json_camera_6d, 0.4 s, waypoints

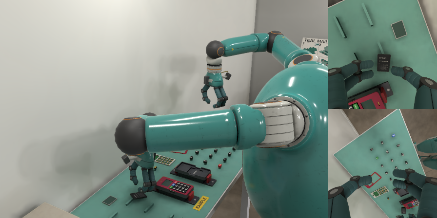R 202 -15 1464, 1 93 38, 52 32 -79, 40, tips 0 -29 129, 12 28 130, -12 28 130. L -85 270 1206, -16 95 26, -54 -30 79, 34, tips 0 26 130, 12 -25 131, -12 -25 130. Base. Camera 1555, -2 -92 -39
{"right": {"position": [0.202, -0.015, 1.464], "rotation": [0.856, -0.203, 0.476, 0.518, 0.318, -0.794], "gripper": 0.040, "thumb": [0.000, -0.029, 0.129], "index": [0.012, 0.028, 0.130], "middle": [-0.012, 0.028, 0.130]}, "left": {"position": [-0.085, 0.270, 1.206], "rotation": [-0.827, 0.010, -0.562, -0.538, -0.304, 0.786], "gripper": 0.034, "thumb": [0.000, 0.026, 0.130], "index": [0.012, -0.025, 0.131], "middle": [-0.012, -0.025, 0.130]}, "base": [0.000, 0.000, 0.000]}

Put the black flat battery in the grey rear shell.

{"right": {"position": [0.202, -0.015, 1.464], "rotation": [0.856, -0.203, 0.476, 0.518, 0.318, -0.794], "gripper": 0.040, "thumb": [0.000, -0.029, 0.129], "index": [0.012, 0.028, 0.131], "middle": [-0.012, 0.028, 0.131]}, "left": {"position": [-0.085, 0.288, 1.213], "rotation": [-0.828, 0.009, -0.561, -0.537, -0.306, 0.786], "gripper": 0.034, "thumb": [0.000, 0.026, 0.130], "index": [0.012, -0.024, 0.130], "middle": [-0.012, -0.024, 0.130]}, "base": [0.000, 0.000, 0.000]}
